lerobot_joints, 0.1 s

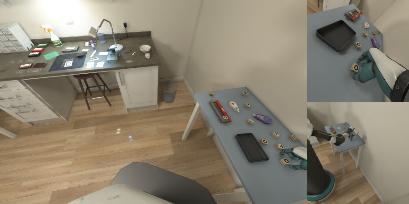R joints 15 53 62 82 -65 -58, 426 -569 866, 0 0 -100, 88 48 0, 23, tips 15 20 124, 15 73 126, 6 43 74, -10 40 66, -21 39 59. Torso joints 421. Base. Head 18 50. Camera 67 17 1519, 61 20 -77, 31 -95 -1
{"j1.pos": 14.7, "j2.pos": 53.1, "j3.pos": 62.5, "j4.pos": 81.5, "j5.pos": -64.7, "j6.pos": -58.0, "grip.pos": 24, "thumb_x.pos": 14.9, "thumb_y.pos": 20.4, "thumb_z.pos": 124.4, "index_x.pos": 15.1, "index_y.pos": 73.5, "index_z.pos": 125.6, "middle_x.pos": 6.1, "middle_y.pos": 43.2, "middle_z.pos": 74.3, "ring_x.pos": -9.8, "ring_y.pos": 40.2, "ring_z.pos": 66.1, "little_x.pos": -21.5, "little_y.pos": 39.0, "little_z.pos": 59.5, "t1.pos": 420.5, "forward.pos": 0.0, "left.pos": 0.0, "turn_left.pos": 0.0, "pan.pos": 18.0, "tilt.pos": 49.7}

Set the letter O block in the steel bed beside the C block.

{"j1.pos": 14.6, "j2.pos": 53.2, "j3.pos": 62.5, "j4.pos": 81.6, "j5.pos": -64.7, "j6.pos": -58.0, "grip.pos": 22, "thumb_x.pos": 15.0, "thumb_y.pos": 22.9, "thumb_z.pos": 124.4, "index_x.pos": 15.1, "index_y.pos": 70.3, "index_z.pos": 125.6, "middle_x.pos": 6.0, "middle_y.pos": 43.4, "middle_z.pos": 74.0, "ring_x.pos": -9.9, "ring_y.pos": 40.2, "ring_z.pos": 65.9, "little_x.pos": -20.8, "little_y.pos": 39.2, "little_z.pos": 58.9, "t1.pos": 420.5, "forward.pos": 0.1, "left.pos": 0.0, "turn_left.pos": 0.0, "pan.pos": 18.0, "tilt.pos": 49.7}
